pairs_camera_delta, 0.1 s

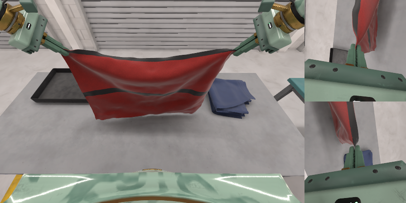R 308 -181 429, -33 23 92, -1 -97 24, 3. L -316 -181 429, 40 22 89, -6 97 -22, 2. Base. Head 0 54. Camera 1492, 0 -58 -81

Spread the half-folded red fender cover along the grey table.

R: position x=-1 y=-38 z=-8 rotation rx=+3.0 ry=+0.1 rz=+0.0 grip=-3 | L: position x=-1 y=-38 z=-8 rotation rx=+3.0 ry=+0.4 rz=-0.3 grip=-2 | base forward=+0 left=+0 turn_left=+0.0 | head pan=+0.1 tilt=+0.0
